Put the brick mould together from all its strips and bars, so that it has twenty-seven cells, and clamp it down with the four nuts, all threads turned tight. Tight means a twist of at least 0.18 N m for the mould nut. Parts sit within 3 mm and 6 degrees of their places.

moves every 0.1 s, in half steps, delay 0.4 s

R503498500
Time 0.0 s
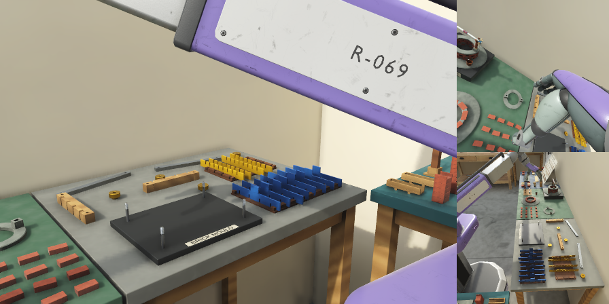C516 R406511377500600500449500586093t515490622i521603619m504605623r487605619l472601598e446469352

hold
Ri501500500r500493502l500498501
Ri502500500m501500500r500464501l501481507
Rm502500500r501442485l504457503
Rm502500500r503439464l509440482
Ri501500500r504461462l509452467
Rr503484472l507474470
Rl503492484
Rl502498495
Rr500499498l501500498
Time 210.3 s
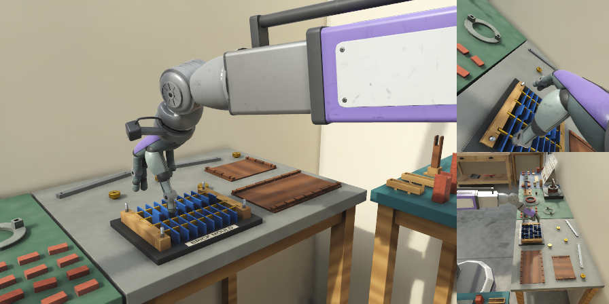C516 R465565415501600503437498578093t515490622i524603619m506605623r491532578l481533570e504512378

B546500500
B537500500
B525500500
hold
hold
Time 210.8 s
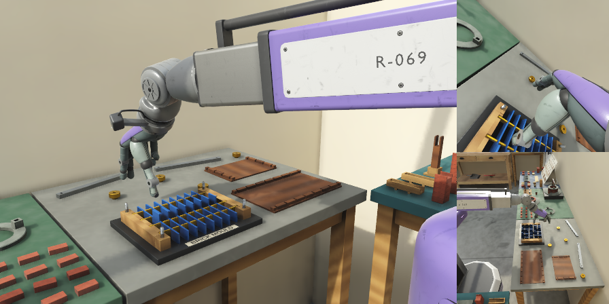C516 R453565434502600503437499578093t515490622i524603619m506605623r491532578l481533570e494512395

hold
hold
hold
hold
hold
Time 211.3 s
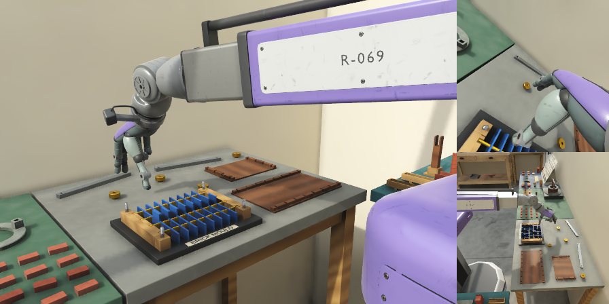C516 R450565441502600503437498578093t515490622i524603619m506605623r491532578l481533570e489512405

R500498503t500501500m500499500
R489498514500498500500t500504500i500497501m500495500
R478498529499496502500t500508500i500494502m500492500
R465498544499492502500t500510499i500491502m500490500
R457498550499490502500t500510499i500490502m500489500
R452498557499490502500t500510500i500491502m500489500
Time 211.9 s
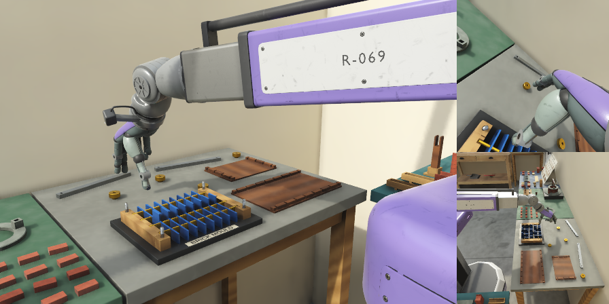C516 R449565442502600503437499578093t515490622i524603619m506605623r491532578l481533570e488512405

R454496558499492502500t500510500i500492501m500489500
R455496556499492502500t500510500i500492501m500489500
R453498555499490502500t500508500i500490500m500489500
R453498555499490502500t500507500i500490500m500489500
R453498555499492502500t500506500i500489500m500489500
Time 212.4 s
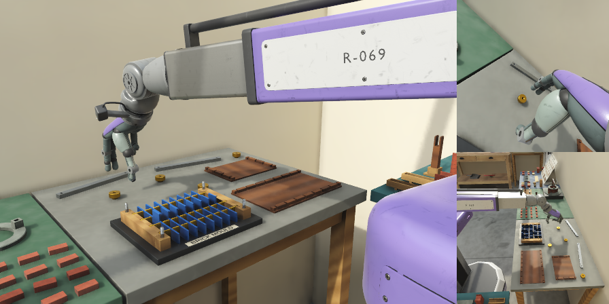C516 R441565451501600502433499574075t515502622i524592622m506592623r491532578l481533570e480512417

R455498556499492502500t500506500i500489500m500495500
R456500555500490503500t500506500i500495500m500496500
R460514550502492501500t500507500i500496500
R465530539500494500500t500499500i500499500m500499500
R479536524t500502499i500496499m500497499r500499499l501500500
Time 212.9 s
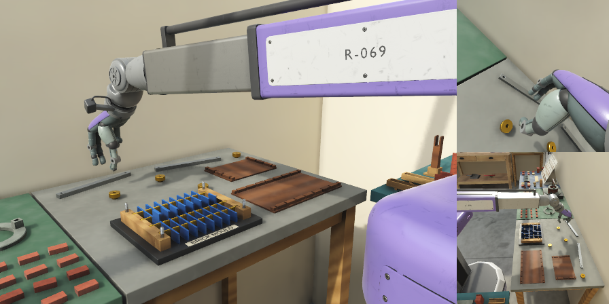C516 R427565467501600500426500568044t515516622i523576623m506573623r491532578l481533570e468512434

R494532511500498503500t500501500i500499500m500499500r500499500l501500501
R502518501m500501500
R503508500t500505499i500499500m500499500r500500499l501500500
Rt500501500i500501500m500501500r500500499l500500501
Rt500501500i501500500
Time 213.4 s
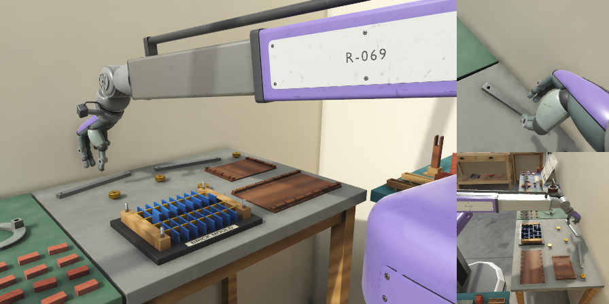C516 R417571479501600500422501563033t515521622i523569623m506569623r491532578l481533570e459517447

Rt500505499i500498499m500498499r500499498l501500499
Rt501511497i499495499m500495498r500499496l502499496
R503500500t500502500i500499500m500499500r501500500l501500500
R504514498t500501501i500498501m500497501r500500501l500501502
R504530498t499499502i500495500m500495501
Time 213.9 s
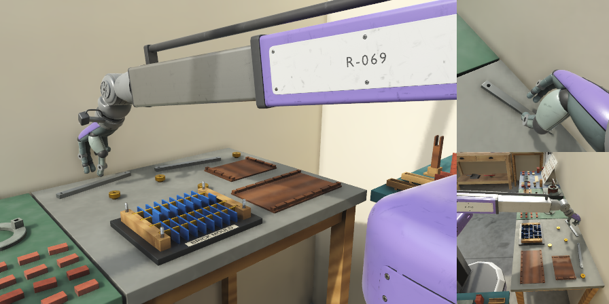C516 R416574479500600500422500563029t515525622i524568623m506569623r491531578l481532571e459520448

R504532498t500502501i500497500m500497501
R504526498t500503500i500495499m500496500
R504516498t500504500m500497500
Rt500504500i500502500
Rt500503499i500501500m500499499
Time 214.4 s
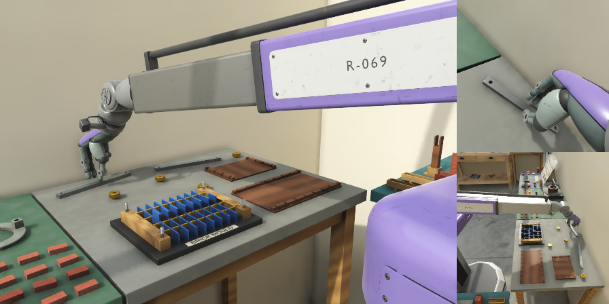C516 R417578479500600500422500563017t515530622i523563623m506563622r491531578l482532570e459523447

Rt501509497i499497500m500496498r500499497l501499498
R502500501500500500500t502516494i499493499m500492497r500499496l502499496
Ri499493498m499491496r500499496
Rt502517494i499492498m499491496r500499496l502500496
R503496500500500500500m499491497r500499496l501499496
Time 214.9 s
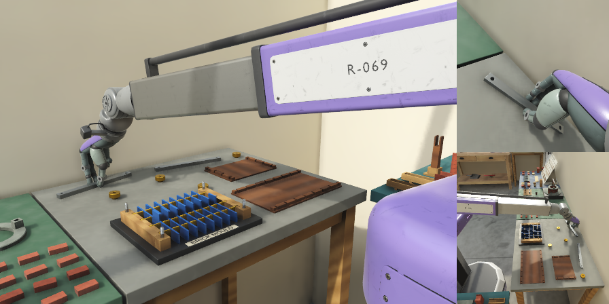C516 R417581479500600500422500563014t515533622i524562622m506561623r491531578l482532570e459527447

R503482500r500499496l501499496
R500462500t501516494i499492498r500499496l501499496
R501440498m500490496r500499496l501500496
R503426500r500499496
R503434500r500499496l500500498
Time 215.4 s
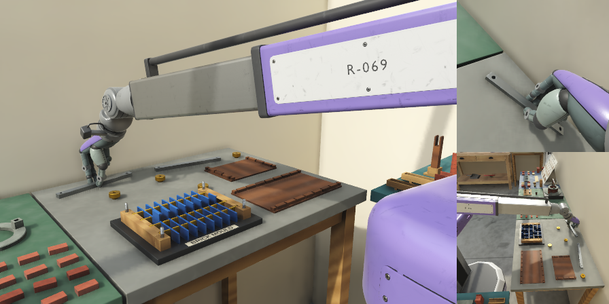C516 R417581479500600500422500562011t516534621i523561623m506560623r491529573l483531564e459527447

R503456500r500500496l500500498
R503476500
R503488500
Rr500500497l500501500
hold
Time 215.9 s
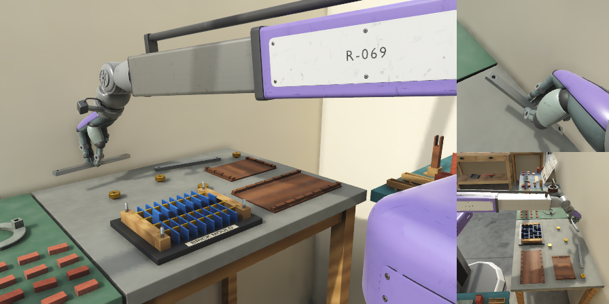C516 R417567479500600500422500563011t516534621i524561623m506560623r492528568l484530558e459515447

hold
R517498488
R535498474500502500500
R559496455500506500500
R576496439500508500500
R589496429500508500500
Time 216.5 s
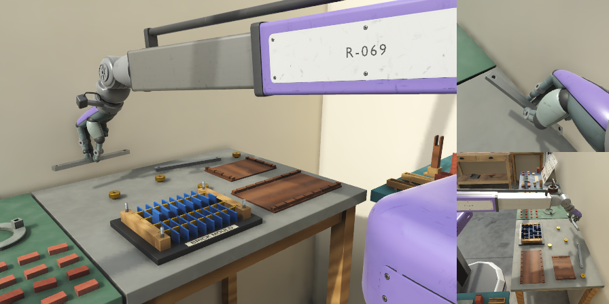C516 R417565479500600500422500563011t516534621i524561623m506560623r492528565l483531556e459512447

R591498426501508498500
R593498427501510498500
R591498426501510498500
R594496425498508499500
R591496426498508499500
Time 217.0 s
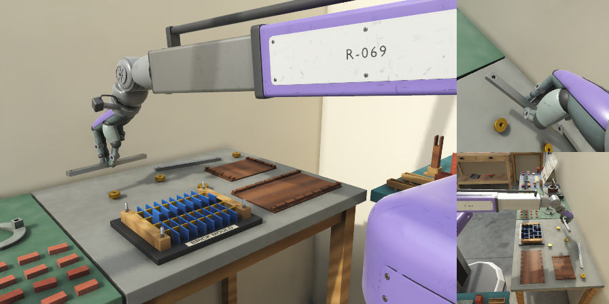C516 R429565469500600500425500566011t516534621i524561623m506560623r492528565l483531556e473512434

R589498429498508499500
R580500437501508498500
R558506456
R535512474
R517510488498502499500
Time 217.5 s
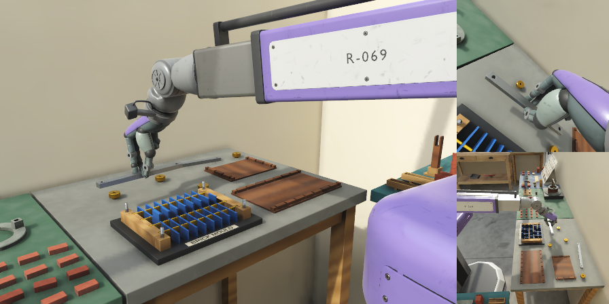C516 R455565448500600501431500572011t516534621i524561623m506560623r492528565l483531556e495512412

hold
hold
hold
R503500500498500499500
R503500500497500498500
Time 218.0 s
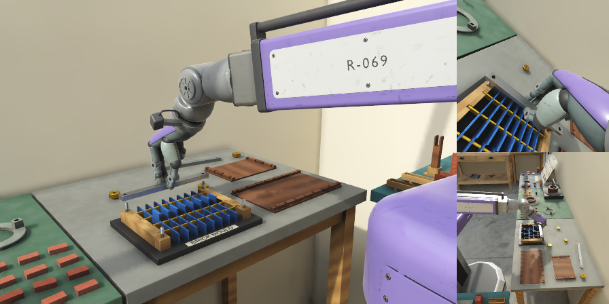C516 R468567437501600501434499575011t516534621i524561623m506560623r492528565l483531556e507513401

R503504500
R503508500
R503512500
R503510500
R503506500
